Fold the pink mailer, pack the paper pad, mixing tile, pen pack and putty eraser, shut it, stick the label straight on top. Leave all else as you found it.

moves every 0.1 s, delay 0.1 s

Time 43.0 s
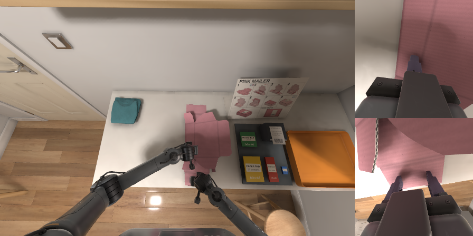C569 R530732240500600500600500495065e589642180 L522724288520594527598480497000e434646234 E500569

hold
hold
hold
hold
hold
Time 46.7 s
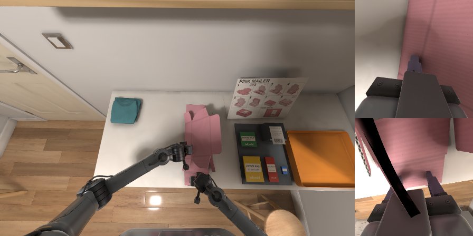C569 R530732240500600500600500495065e589642180 L516718288537588529592462498000e418646228 E500569

L458496500
L450497502e461487492
L447498502e460484492
L449498501e464484491
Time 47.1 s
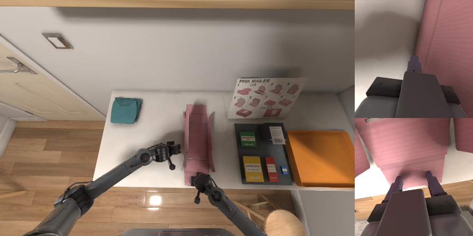C569 R530732240500600500600500495065e589642180 L497716288541586530590458497000e402641223 E500569

L457499500e470485492
L474500500e483491496
L492500500e494497499
hold
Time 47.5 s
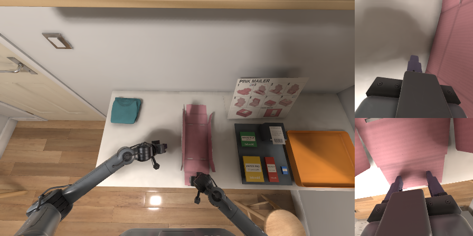C569 R530732240500600500600500495065e589642180 L481715288541586530590457497000e393636221 E500569

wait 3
L500501499
hold
L500501498
hold
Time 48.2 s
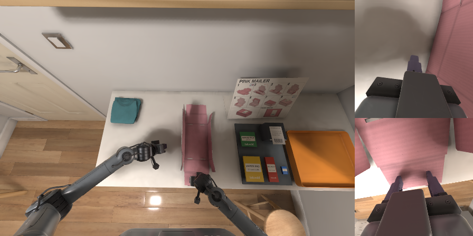C569 R530732240500600500600500495065e589642180 L482716288541586530590457497000e393636221 E500569

hold
hold
R502510497 L496500499
R501506498 L491499498
R500501499 L487498497
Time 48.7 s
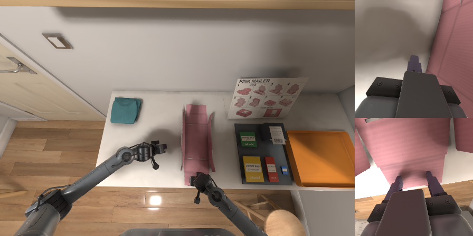C569 R530732240500600500600500495065e589642180 L480715288541586530590458497000e392636221 E500569

R500494500499499501477 L485498496
R502478501 L485498496
R506462502500500500500 L484498498
R513454505 L484498498
